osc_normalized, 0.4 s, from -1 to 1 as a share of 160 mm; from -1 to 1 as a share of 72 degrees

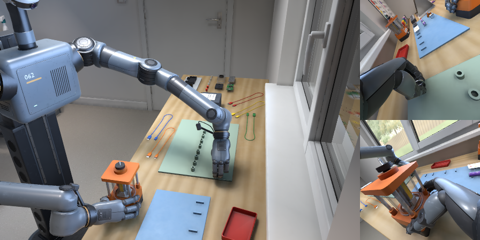R 528 -86 60, -39 78 -50, 89 45 0, 92, tips 17 -10 122, 28 98 125, 6 100 125, -17 98 122. L 715 247 24, -1 1 -100, -52 85 1, 8, tips 16 -33 124, 25 -59 124, 6 -56 124, -13 -40 66. Base. Camera 1133 -595 797, -50 71 -49, 83 56 -3

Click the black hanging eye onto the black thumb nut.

[0.000, 0.000, 0.000, 0.000, 0.000, 0.000, -0.61, 0.000, 0.000, 0.000, 0.000, 0.000, 0.000, 0.000, 0.000, 0.000, 0.000, 0.000, 0.000, 0.000, 0.000, 0.000, 0.000, 0.000, 0.000, 1.00, 0.008, -0.039, -0.007, -0.006, 0.022, -0.003, 0.000, 0.023, -0.005, 0.000, 0.000, -0.023, 0.000, 0.000, 0.000]
